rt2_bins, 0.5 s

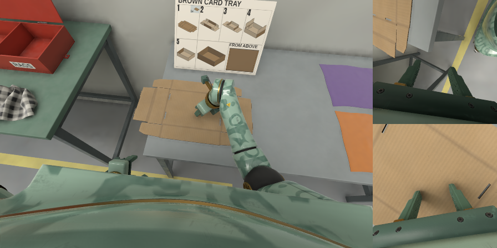R 497 -20 798, 24 24 -94, 71 -70 0, 60. L 206 205 840, 51 0 -86, -86 -1 -51, 60. Base. Head 7 63. Camera 113 8 1400, 45 5 -89, 12 -99 0

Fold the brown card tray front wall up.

0 108 138 130 128 127 128 116 128 128 128 128 128 128 116 128 128 128 128 128
